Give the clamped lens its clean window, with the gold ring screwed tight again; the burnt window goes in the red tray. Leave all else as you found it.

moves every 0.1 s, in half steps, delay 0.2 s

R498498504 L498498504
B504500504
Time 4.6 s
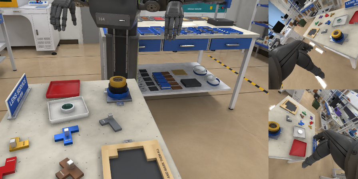C528 R441537441500600500481500402081t513490603i518589604m503590605r489590602l476588586e385484511 L532543444500600500519500598081t513510603i518411604m503410605r489410602l476412586e594508516

B515502515
R498500499 B529504529
B540506540
B545507545
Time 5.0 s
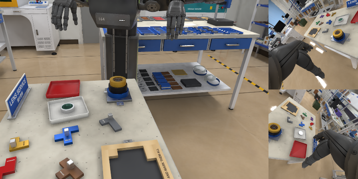C528 R447536433500600500486500401081t513490603i518589604m503590605r489590602l476588586e388484502 L539542441500600500514500599081t513510603i518411604m503410605r489410602l476412586e596508515

B544507544
B536505537
B523503524
hold
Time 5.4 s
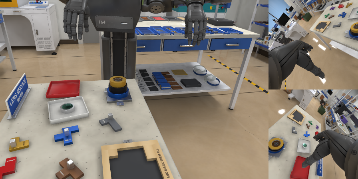C528 R463538413500600501497501400081t513490603i518589604m503590605r489590602l476588586e397484474 L553543430500600501503499600081t513510603i518411604m503410605r489410602l476412586e602508512

hold
hold
hold
hold
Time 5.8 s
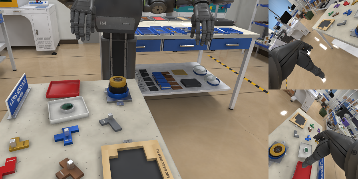C528 R465536413500600500498500400081t513490603i518589604m503590605r489590602l476588586e398483471 L554542431500600500502500600081t513510603i518411604m503410605r489410602l476412586e603508512

hold
hold
hold
hold
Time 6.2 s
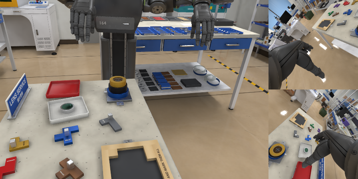C528 R465537411500600500498500400081t513490603i518589604m503590605r489590602l476588586e398484471 L555543430500600500502500600081t513510603i518411604m503410605r489410602l476412586e603508512

hold
hold
hold
Lr500503501
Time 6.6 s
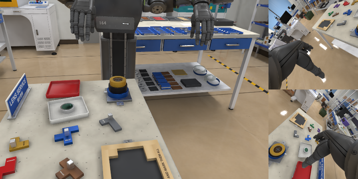C528 R465537411500600500498500400081t513490603i518589604m503590605r489590602l476588586e398484471 L555543430500600500502500600081t513510603i518411604m503410605r489410602l476412586e603508512

Li501500500m501500500r500520500l501510505
Li502500500r501549484l504536503
Lm502500500r502551462l506553484
Lr502533458l505542462
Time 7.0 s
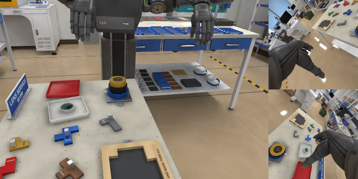C528 R465537412500600500498500400081t513490603i518589604m503590605r489590602l476588586e398484471 L555543430500600500502500600081t513510603i519411604m504410605r490434601l478426591e603508512

Ll502518464
hold
Ll500499493
Lr500499496
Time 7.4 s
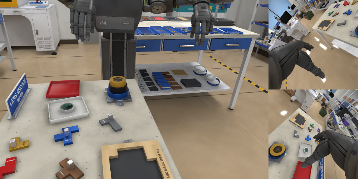C528 R465537411500600500498500400081t513490603i518589604m503590605r489590602l476588586e398484471 L555543430500600500502500600081t513511603i520411604m505410605r492467560l482467554e603508512

Rr500497501 Ll500500498
Ri501500500m501500500r500480500l501490505 Lr500500498
Ri502500500r501451484l504464503 Lr500500499
Rm502500500r502449462l506447484
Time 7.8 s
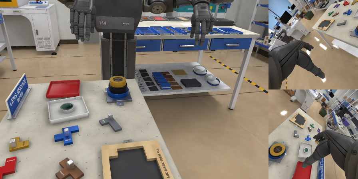C528 R465537411500600500498500400081t513490603i518589604m504590605r489584603l477586587e398484471 L555543430500600500502500600081t513511603i520411604m505410605r492467556l482467551e603508512

Rr502468457l505458462
Rr501490472l502482463
Rl500498479
Rr500500498l500501493
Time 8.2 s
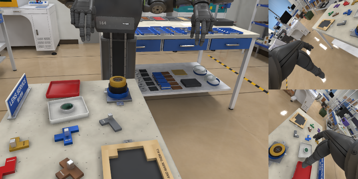C528 R465537411500600500498500400081t513490603i520589604m505590605r491533561l482532557e398484471 L555543430500600500502500600081t513511603i520411604m505410605r492467556l482467550e603508512

R495500502500498500500t500503501i500493501m500496500r500501496 L493500501500504500500t500496501i500507501m500504500
R481508503500494500500t500509501i500488501m500491500 L477506499500514500500t500495501m500505500
R464518503500486500500t500511501i500487501m500488500 L455512494500528500500t500496501m500505500
R443532502500478500500t500511500i500495500m500489500 L425522487500546500500t500497501m500501500
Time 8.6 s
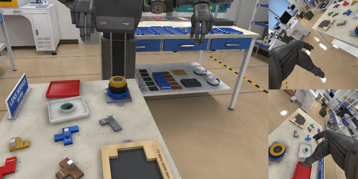C528 R464537412500600500499500400078t513493604i520582605m505586605r491534556l482533551e397484471 L554543430500600500504500600080t513507604i520417605m505414605r492467556l482467550e603508512

R427542505500470500500t500504500i500497500m500495500 L404528482500560500500t500491502i500503501m500503501r500500499l500500499
R412550505500464500500i501500500m500499500 L386536477500572500500t500498500i501500500m500501500
R403556504501460498500t500509500i500495500m500496500r500500499l500500499 L378538476497578501500t500494501i500503501m500504500e457470420
R399558504501460498500t500502500i500501500m500499500r501500500 L374540476497582501500t500489501i500506501m500506500r500500498l501500498e447474409
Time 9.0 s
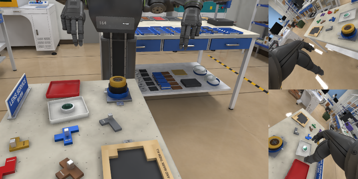C528 R454544412499600500515500401062t513502605i520575606m505576605r491534556l482533550e385490474 L540548427501600501535499594070t513501606i520419606m505417606r492467555l482467550e599504504

R403556504498460499500t500508500i500497500m500496500r500500499 L374540476499582502500t500484501i499508501m500508500r500500497e440484404
R412548505498464499500t500497500i500501500m500501500r500500501 L372542475499582502500t500506499i500496499m500498500r500500501l500500501e430500396
R427542505500470500500l500500501 L372542475499582502500e424514395
R445530503500478500500 L372542474499582502500r500500502e414530393
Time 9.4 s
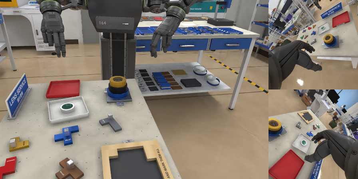C528 R437554412500600500538500407053t513508605i520573606m505573605r492534555l482533550e371499482 L519555423501600501574499567055t513491607i519424607m505423606r492467553l482467548e590501488

R464522503500484500500 L378540476499580502500e407542399
R480510501r500500499 L388538478499574502500t500501499e405550409
L401532483498564504500e410550424
L423524488498550504500e427538446
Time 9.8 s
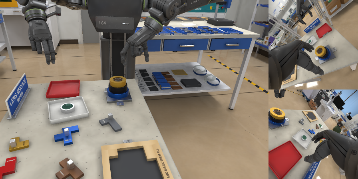C528 R429558412500600500548500412058t513504605i520574606m505575605r492534556l482533550e366504486 L498562418502600501597498526073t513503605i520418605m505418605r492467555l482467550e575506471

L448516494498534504500
L473508498499518502500
hold
R503498503
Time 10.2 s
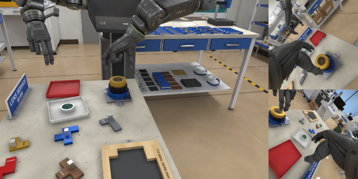C528 R429558412500600500548500412058t513504605i520574606m505575605r492534555l482533550e366504486 L487565416500600500600500502073t513503604i520418605m505418605r492467555l482467550e565511463

hold
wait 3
R500498504 L503498503
R502498505
hold
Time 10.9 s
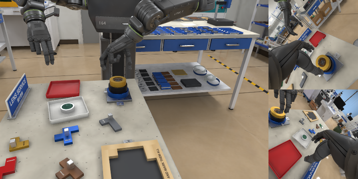C528 R429558412500600500548500412058t513504605i520574606m505575605r492534555l482533550e366504486 L486566416500600500600500501073t513503604i520418605m505418605r492467555l482467550e564511463

hold
L501498503
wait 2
L501506503
L501518503
L501534503
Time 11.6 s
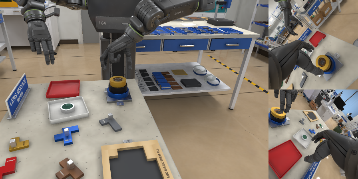C528 R429558412500600500548500412058t513504605i520574606m505575605r492534555l482533550e366504486 L487566416500600500600500501073t513503604i520418605m505418605r492467555l482467550e565511463

L502544501
L502546501
L502542501
L501532503498500499500
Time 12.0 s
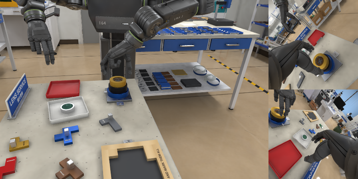C528 R429558412500600500548500412058t513504605i520574606m505575605r492534555l482533550e366504486 L487572416500600500600500501073t513503604i520418605m505418605r492467555l482467550e564515463

L501524503t500498500i500501500m500501500
L501514503t500493500i500507500m500506500
Lt500488500i500512500m500512500
L501502503t500488500i500511500m500512500
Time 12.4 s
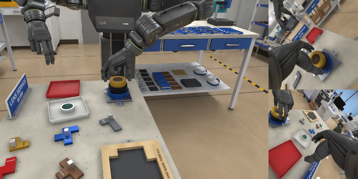C528 R429558412500600500548500412058t513504605i520574606m505575605r492534555l482533550e366504486 L487577416500600500600500501069t513501604i520420605m505419605r492467555l482467550e564518462

Lt500488500i500511500m500512500
Lt500494500i500501500m500501499
Lt501485499i499505500m500505499r500499498l501500498
Lt501475497i499509500m500509498r500500497
Lt501475496i499511499m500510498
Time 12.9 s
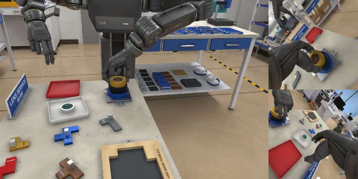C528 R429558412500600500548500412058t513504605i520574606m505575605r492534555l482533550e366504486 L487578416500600500600500501054t513494604i520428605m505427605r492467555l482467550e564518462

L499498502500498500500t502474496i499513499m500513498r500500498l500500498
R499498502 L499500502500494500500r500500498
L499498502500486500500r500500498l500500498
L499498502499478502500r500500498l501500498e507482505
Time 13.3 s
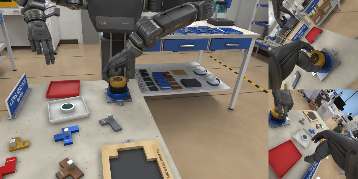C528 R429558412500600500548500412058t513504605i520574606m505575605r492534555l482533550e366504486 L487578416500600500600500503052t513493605i520428605m505428605r492467552l482467547e564518462

L499498502499464502500
L500500500500452500500t505474496r500500498l500499498
L499500502500434500500
L501500503500420500500t509474496r500499498e488422508
